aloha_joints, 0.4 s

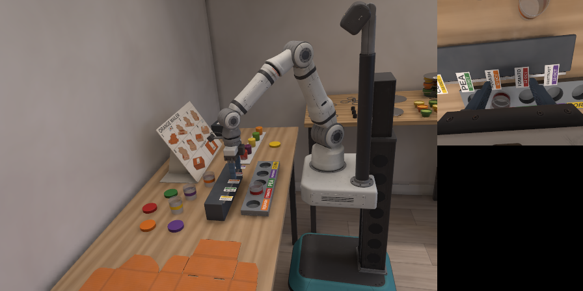R joints -42 16 109 0 55 41, 408 319 104, 0 0 -100, 2 -100 0, 72. Torso joints 413. Base. Camera 47 1439 730, 32 -86 -39, -95 -29 -13
[-0.740, 0.281, 1.897, 0.005, 0.966, 0.720, 0.65, 0.413, 0.000, 0.000, 0.000]

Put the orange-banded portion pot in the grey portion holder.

[-0.571, 0.395, 1.725, -0.001, 1.022, 0.553, 0.65, 0.413, 0.000, 0.000, 0.000]
